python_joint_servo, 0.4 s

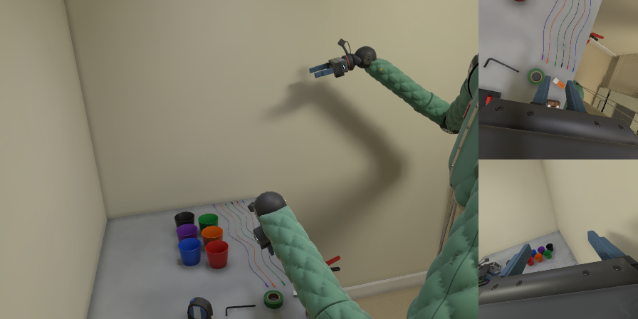R joints -1 59 23 131 -110 50 6, 666 -459 628, 89 39 -25, 41 -91 2, 110. L joints 23 46 -40 119 -115 79 7, 613 173 192, 6 -43 -90, -67 -68 29, 30. Torso joints 913. Camera 308 1054 845, 40 -84 -36, -91 -42 -4
right.servo_j([-0.011, 1.036, 0.406, 2.287, -1.928, 0.878, 0.104])
right.gripper.move(0.110)
left.servo_j([0.393, 0.811, -0.701, 2.073, -2.012, 1.371, 0.119])
left.gripper.move(0.030)
torso.move(0.913)

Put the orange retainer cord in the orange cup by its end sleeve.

right.servo_j([-0.010, 1.036, 0.405, 2.288, -1.929, 0.878, 0.104])
left.servo_j([0.370, 0.727, -0.831, 1.996, -2.342, 1.310, 0.118])
left.gripper.move(0.027)
